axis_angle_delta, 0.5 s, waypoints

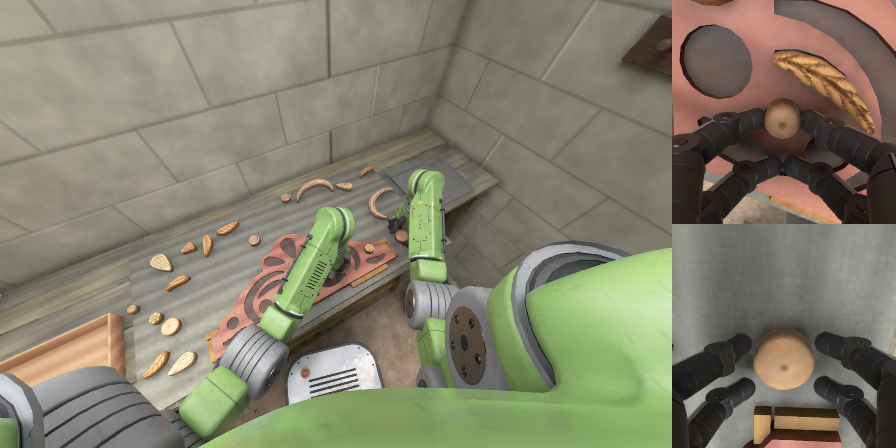R 461 -338 38, 0 0 -100, -93 -38 0, 44, tips 19 -30 147, 18 30 146, -18 30 146, -18 -31 146. L 383 -73 50, 1 0 -100, 70 -72 0, 21, tips 18 17 147, 18 -20 147, -18 -8 143, -18 8 143. Base. Camera 102 -17 726, 55 -12 -83, -21 -98 0

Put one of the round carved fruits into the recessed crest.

right position: 0.0 0.0 -0.4; rotation: 0.70 0.41 -0.58 0.1; gripper: 4.0; thumb: 0.0 0.3 0.0; index: 0.0 -0.2 0.0; middle: 0.0 -0.2 0.0; ring: 0.0 0.2 0.0
left position: 0.0 -0.1 -0.2; rotation: -0.98 -0.16 0.12 0.1; gripper: 0.5; thumb: 0.0 -0.9 -0.3; index: 0.0 1.3 -0.4; middle: 0.0 0.3 -0.1; ring: 0.0 -0.3 -0.1
base: 0.0 0.0 0.0
